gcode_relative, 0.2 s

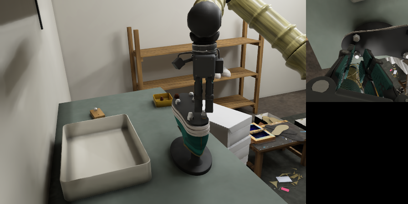R 513 -42 227, 0 0 -100, -11 -99 0, 22. Base. Camera 581 648 517, 10 -92 -37, -99 -8 -7

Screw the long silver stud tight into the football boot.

G91 G1 X-0.2 Y0.2 Z0.0 A-0.4 B0.3 C23.9 S21.7
